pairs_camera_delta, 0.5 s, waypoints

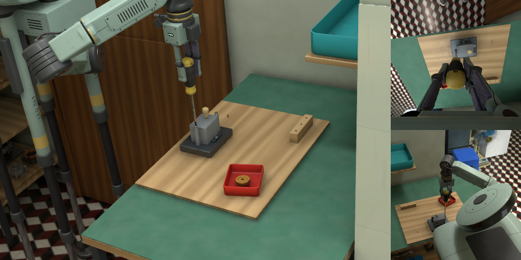R -20 -152 1686, 12 85 52, 63 -47 62, 31. Base. Camera 1008, -11 -85 -52

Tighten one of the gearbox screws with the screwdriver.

position x=+2 y=+3 z=+4 rotation rx=+7.7 ry=+56.5 rz=+34.6 grip=-31 | base forward=+0 left=+0 turn_left=+0.0
